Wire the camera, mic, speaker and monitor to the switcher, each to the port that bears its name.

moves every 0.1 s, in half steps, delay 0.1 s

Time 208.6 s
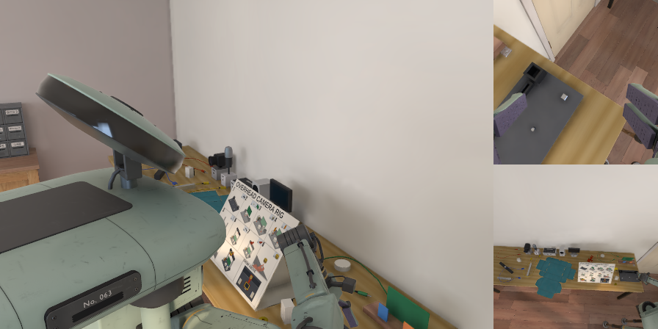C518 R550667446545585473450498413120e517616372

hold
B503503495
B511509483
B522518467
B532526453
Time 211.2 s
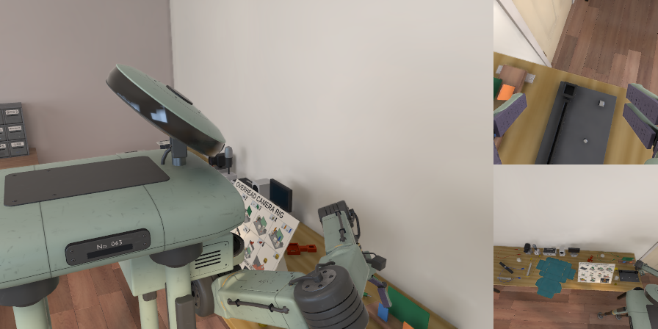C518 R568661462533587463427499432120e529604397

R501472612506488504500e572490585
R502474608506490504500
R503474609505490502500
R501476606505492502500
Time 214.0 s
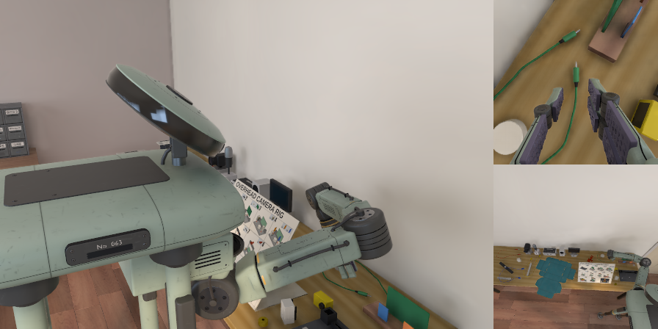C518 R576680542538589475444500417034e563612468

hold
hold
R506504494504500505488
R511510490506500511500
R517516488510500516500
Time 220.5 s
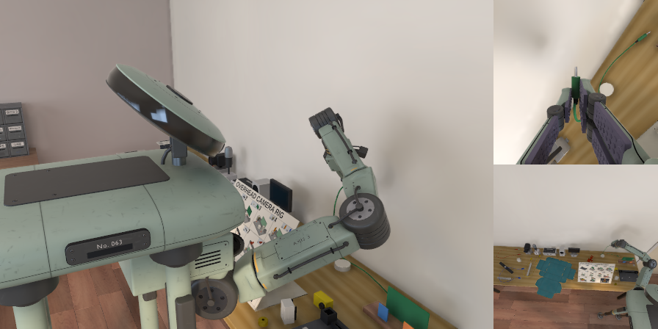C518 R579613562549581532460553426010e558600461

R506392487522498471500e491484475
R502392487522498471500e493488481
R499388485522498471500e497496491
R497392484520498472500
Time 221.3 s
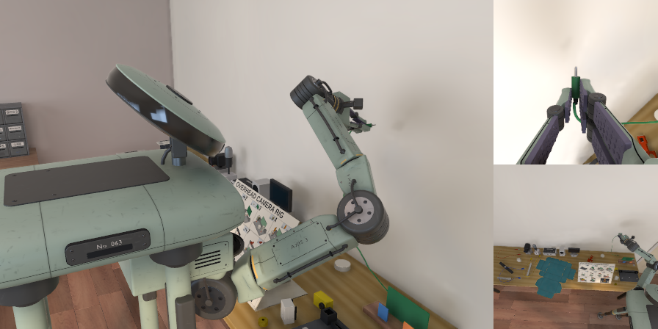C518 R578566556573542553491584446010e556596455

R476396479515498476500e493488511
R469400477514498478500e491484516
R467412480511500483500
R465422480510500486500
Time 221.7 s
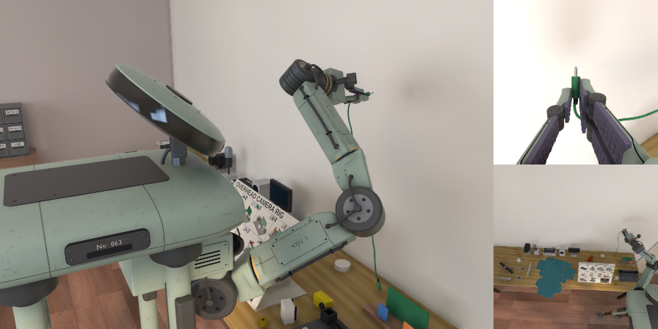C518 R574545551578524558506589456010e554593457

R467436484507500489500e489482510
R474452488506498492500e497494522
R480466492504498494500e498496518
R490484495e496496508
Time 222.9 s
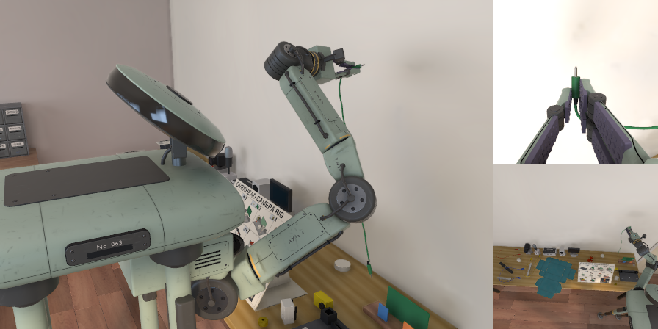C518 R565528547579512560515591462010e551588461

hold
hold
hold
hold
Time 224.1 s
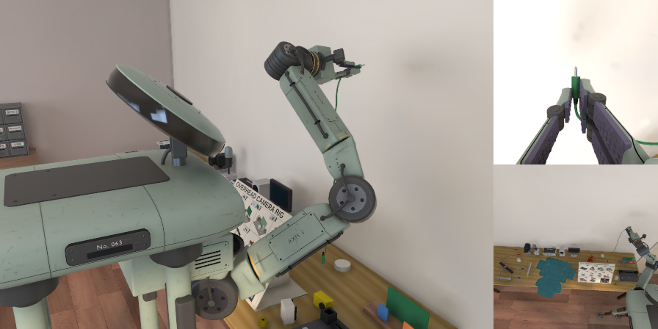C518 R565528547579513560515591461010e551588461

hold
hold
hold
hold
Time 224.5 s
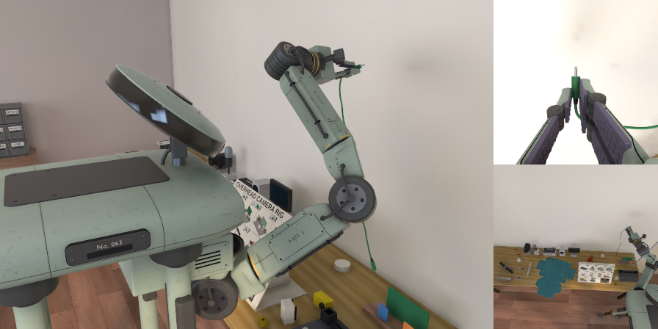C518 R565528547579513560515591461010e551588461

hold
hold
hold
hold
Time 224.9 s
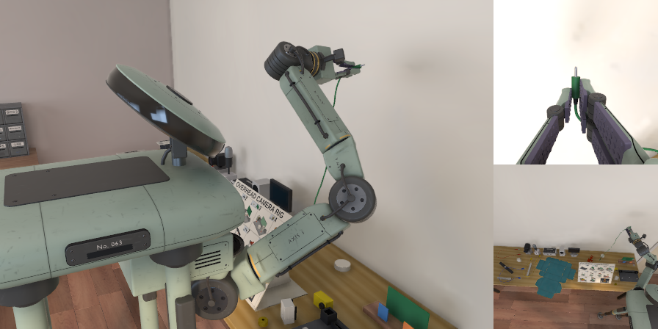C518 R565528547579513560515591461010e551588461

hold
hold
hold
hold
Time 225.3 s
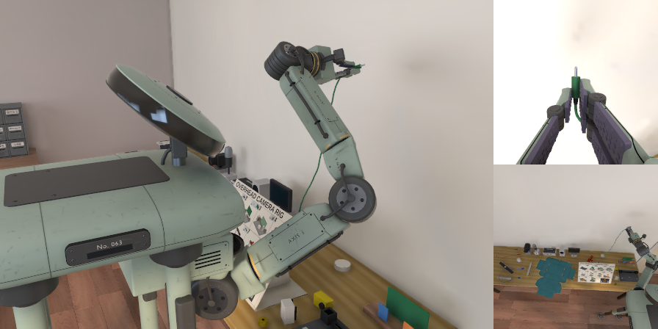C518 R565528547579513560515591462010e551588461

hold
hold
hold
hold
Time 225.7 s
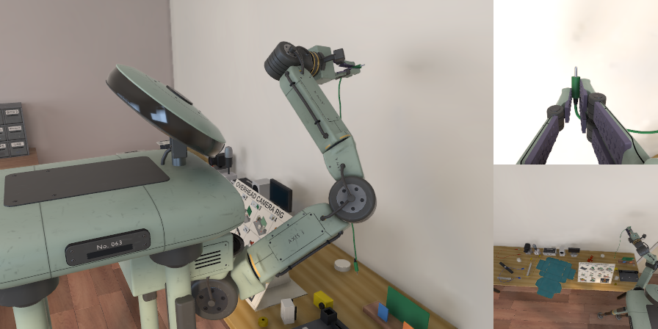C518 R565528547579513560515591461010e551588461

hold
hold
hold
hold
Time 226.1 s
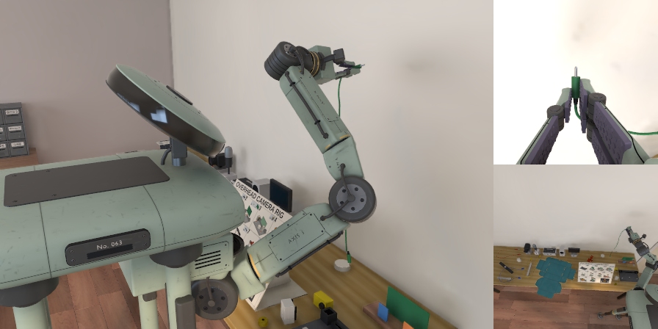C518 R565528547579513560515591461010e551588461

hold
hold
hold
hold
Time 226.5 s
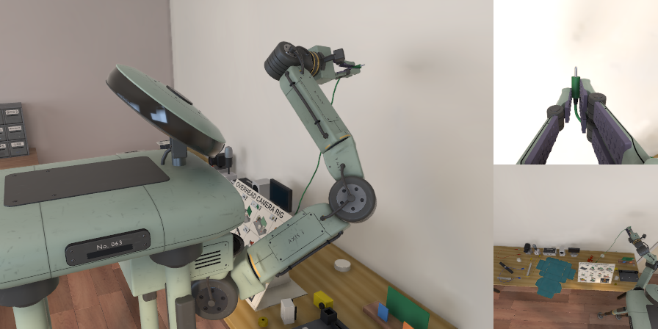C518 R565528547579513560515591462010e551588461

hold
hold
hold
hold
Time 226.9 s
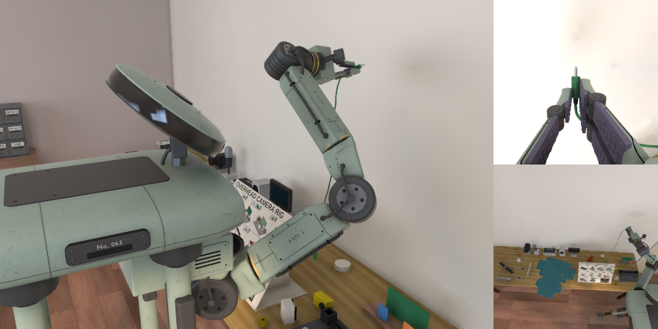C518 R565528547579513560515591461010e551588461

B500502500
B499505499
B499507499
B498509499
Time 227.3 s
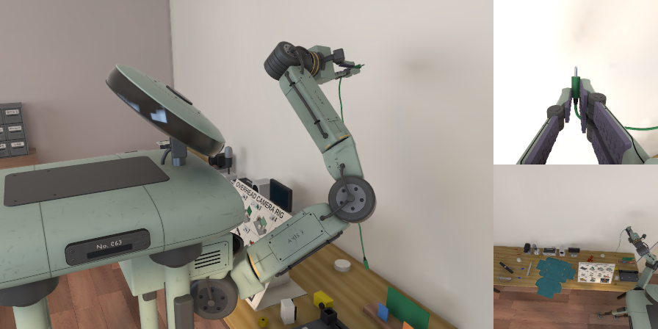C518 R565528547579513560515591462010e551588461

B498510499
B498512498
B498514498
B497517498
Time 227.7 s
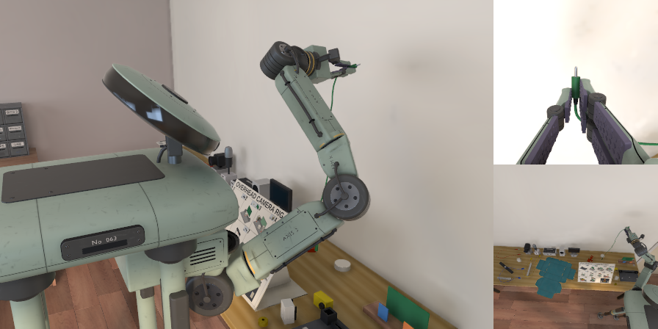C518 R563528550579512560515591461010e548588464

B497518497
B497520497
B497522497
B496524497
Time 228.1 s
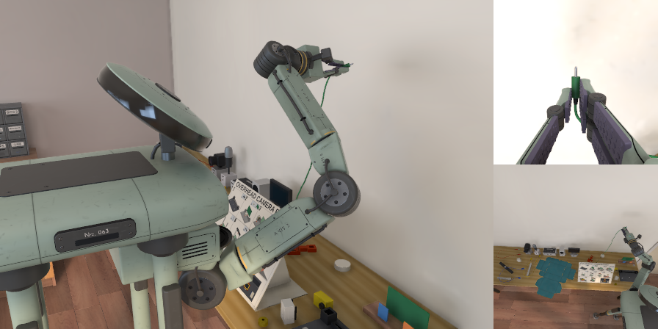C518 R559528555580512559514591461010e544588469

B495526496
B495527496
B495529496
B495530496
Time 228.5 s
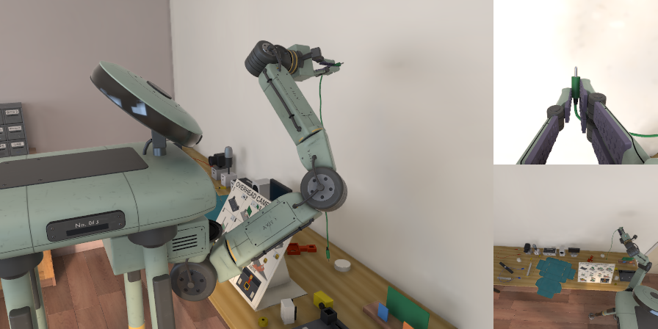C518 R554528563580512558514591461010e538588477

B495532495
B495533495
B495534495
B494536495
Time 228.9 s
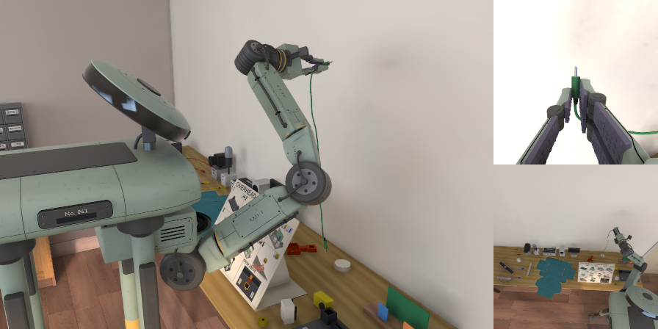C518 R548528572581513557513591461010e531588487

B494538495
B493539495
B493539495
B493541494
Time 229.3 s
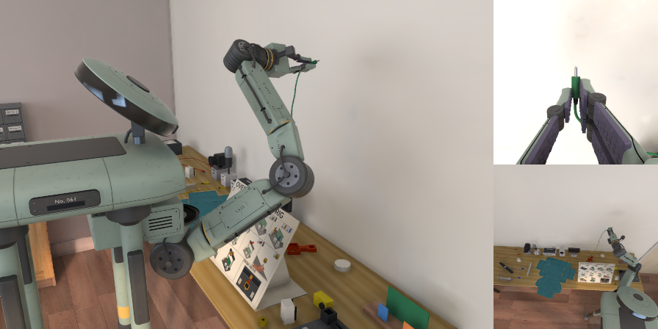C518 R541528584582513556513591461010e522588498

B494542494
B493543494
B493543494
R499498498 B493545493
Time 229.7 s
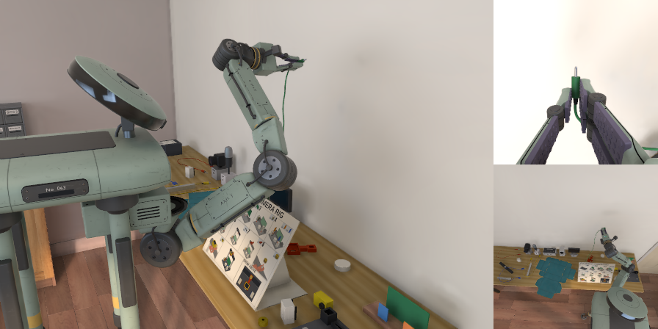C518 R533528596583513555512591461010e513588511

B493545493
B493545494
B492545494
B492546493
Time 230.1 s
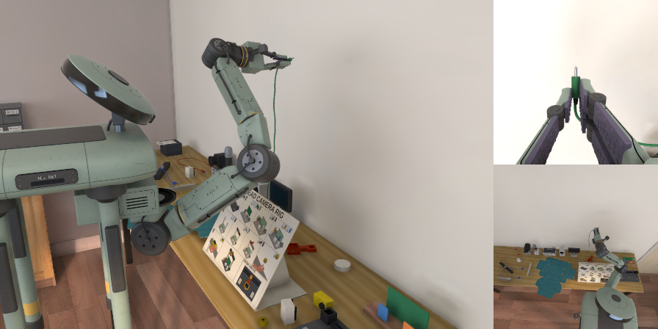C518 R525528610584513553511591460010e503588525

B492547493
B493548493
B493548494
B492548494
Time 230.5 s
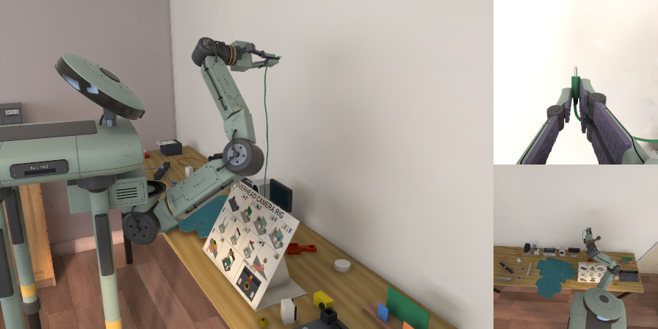C518 R516528624585513551511591460010e493588540

B492547493
B492548493
B492547493
B492547493
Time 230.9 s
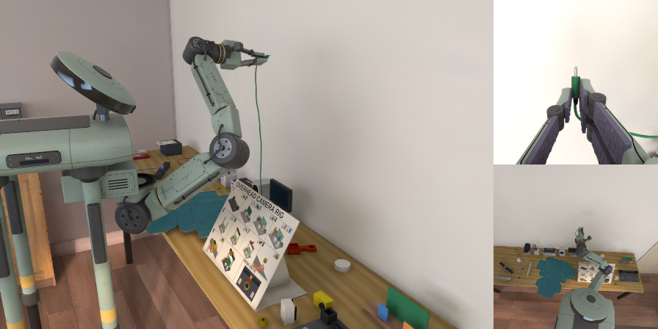C518 R508528639586512550510591460010e483588556

B492547493
B493547494
B493547494
B493546494
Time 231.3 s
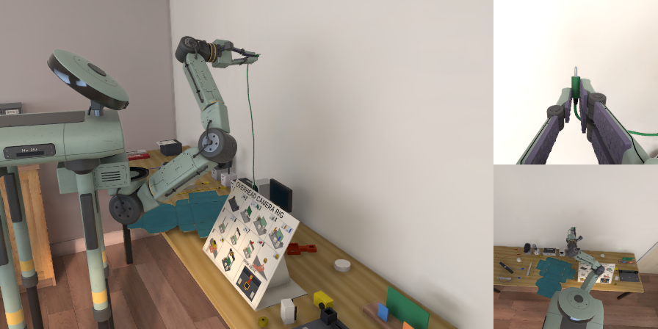C518 R500528654587513548509591460010e473588571

B492545493
B492544493
B493544494
B493543494
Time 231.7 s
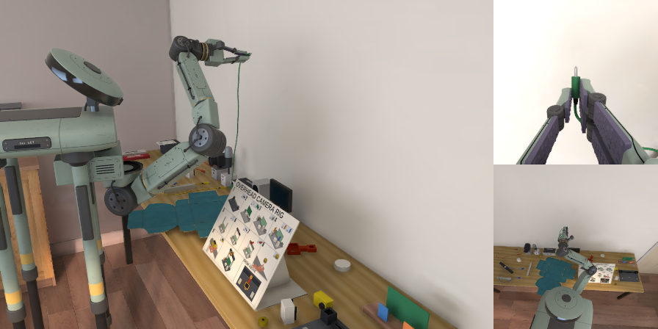C518 R493528668588513546508591460010e465588586

B493542494
B493540494
B494540495
B494538495
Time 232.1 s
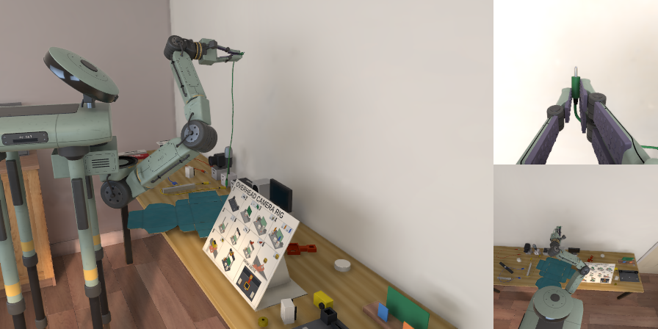C518 R487528682589512545508591459010e457588600

B494537495
B494535495
B495534495
B495533495
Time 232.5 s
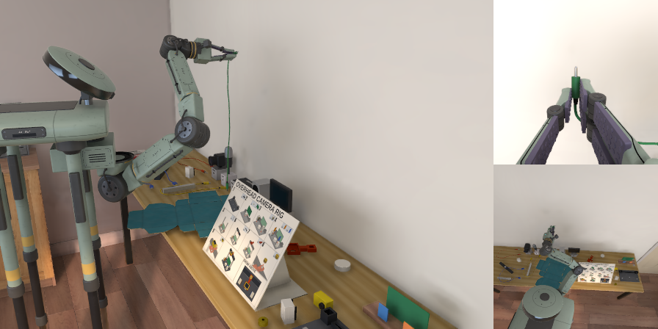C518 R481528694589512543507591459010e450588613

B495531496
B495530496
B495528496
B495527496
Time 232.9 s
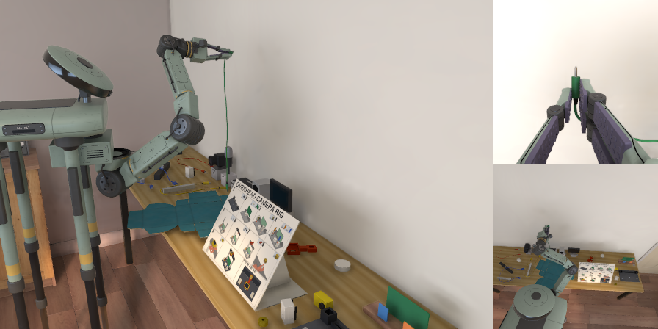C518 R477528705590512542506591459010e445588624

B496524496
B497523497
B497522497
B497519497
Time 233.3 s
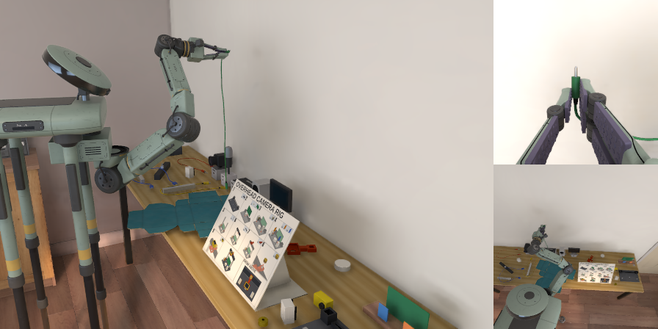C518 R473528713590512541506591459010e440588632

B497517497
B497515498
B497514498
B498512499
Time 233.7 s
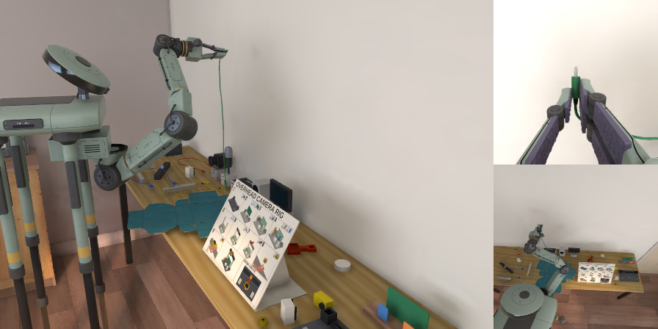C518 R471528719591513540506591459010e437588638

B498510499
B499508499
B499506499
hold
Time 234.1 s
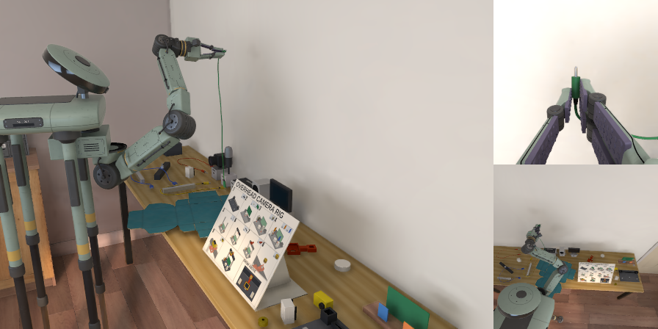C518 R469528722591513540505591459010e435588642

B500501500
hold
hold
hold
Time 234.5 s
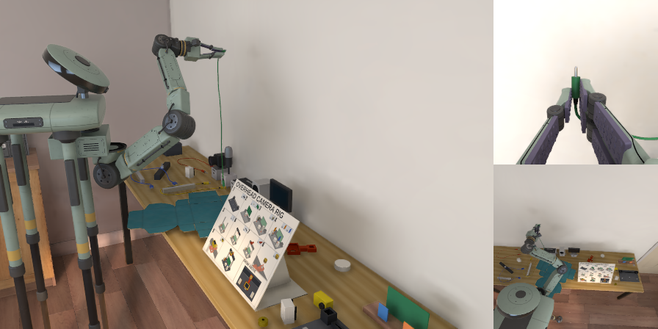C518 R469528723591513540505591459010e435588643

hold
hold
hold
hold
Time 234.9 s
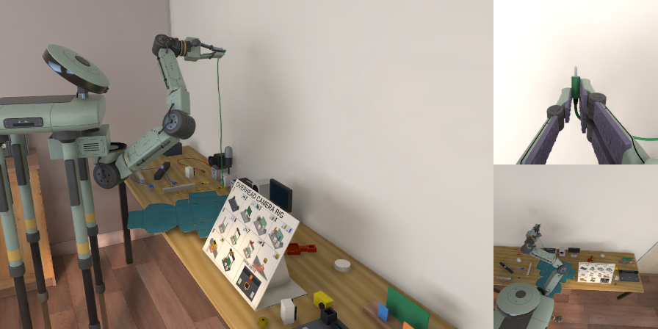C518 R469528723591513540505591459010e435588643

R484500484499498503500
R463502468496496506500
R446504449494494508500
R436510440491492510500
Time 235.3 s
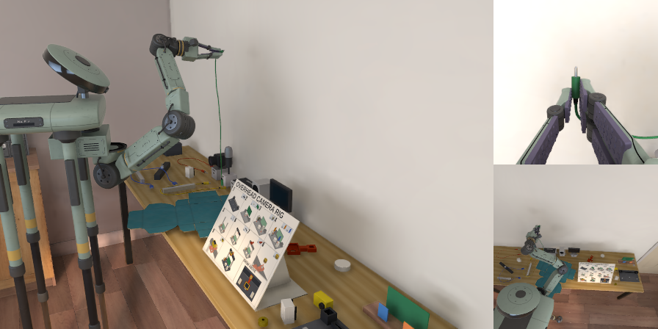C518 R466528720590515541504591458010e435588641

R431524431488488513500e489502462
R428536428484486516500e474500437
R434548428483486519500e461500414
R441562430479484518500e452508400
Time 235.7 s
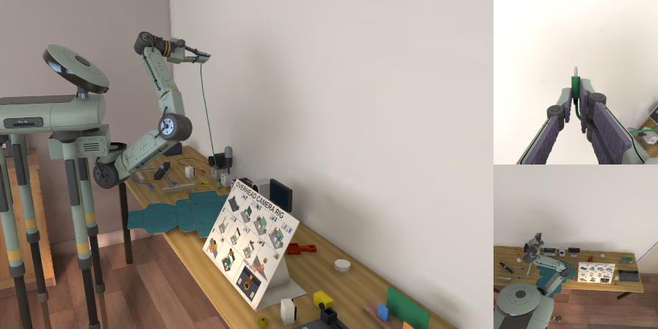C518 R452533706585525547501587451010e432589632

R452578436477482519500e452522400
R464590445475480519500e451532403
R476600456472480518500e448538408
R487606462471480514500e452542419
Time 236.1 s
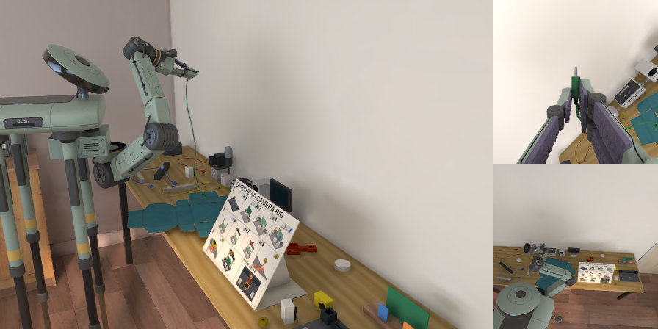C518 R441549692575542551498578438010e422593611

R498608471470478513500e460544434
R505608477470478513500e476546451
R511610483468478511500e495548468
R516608490468480507500e488538472
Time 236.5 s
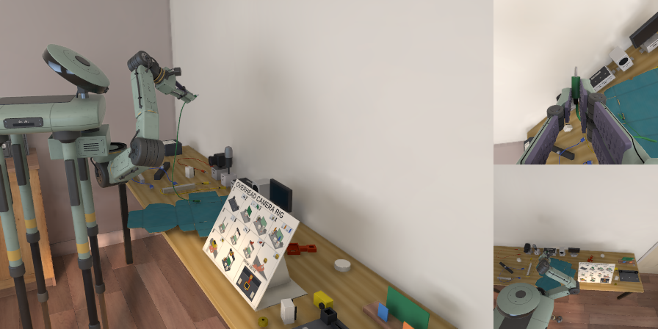C518 R440572686563559551502563423010e414603596

R521608495467480503500e491538475
R525606498468480501500e508542487
R529608503468480501500e522546496
R532606506470482498500e521544499
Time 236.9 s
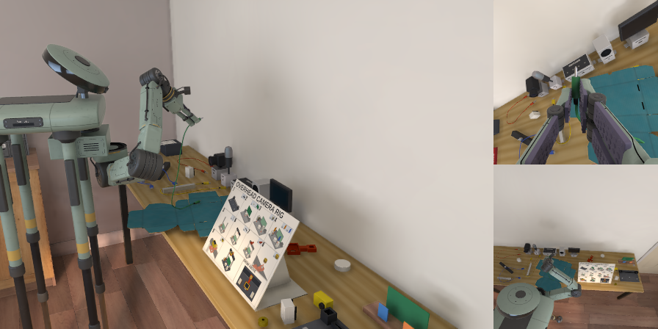C518 R444595684554572544514544411010e414612591

R532604508473482495500e519546500
R533604510474482492500e517546500
R534604511476484492500e518546504
R537602515478486491500e517542507
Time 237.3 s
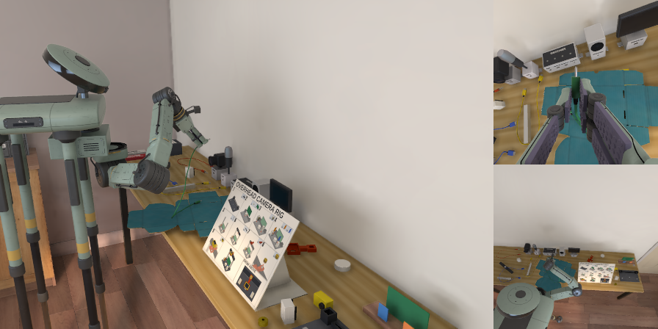C518 R451618686551579535527524407010e418622591

R539598516480486492500e515540507
R539596516482486491500e512542504
R535584515487490492500
R529570515489494493500
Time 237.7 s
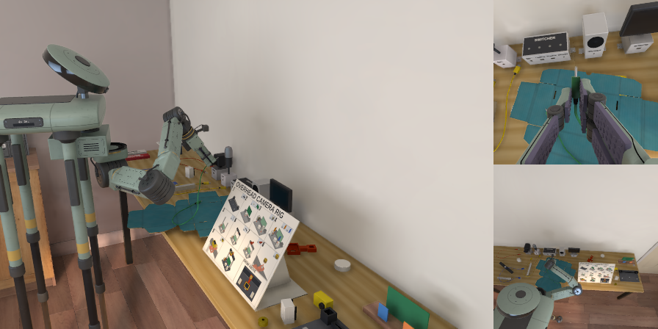C518 R459639689552580528539508408010e421632592

R524554513492494494500
R520542510
R512522504499498498500
R504506501499500498500
